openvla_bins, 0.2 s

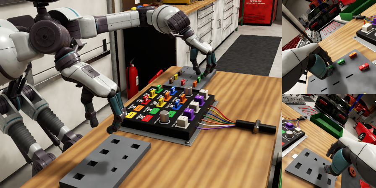R -99 76 811, 4 92 39, 89 14 -43, 37, tips 22 30 153, 33 87 155, 9 86 154. L 283 -104 1426, 8 92 37, -89 -10 45, 15, tips 21 -40 153, 34 -75 155, 9 -76 154. Base. Camera 525, -4 -92 -39

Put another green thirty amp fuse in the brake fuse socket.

128 128 128 128 128 128 80 128 128 128 128 128 128 128 128 128 128 132 129 128 128 128 20 128 125 128 128 132 128 128 131 128 128 128 128
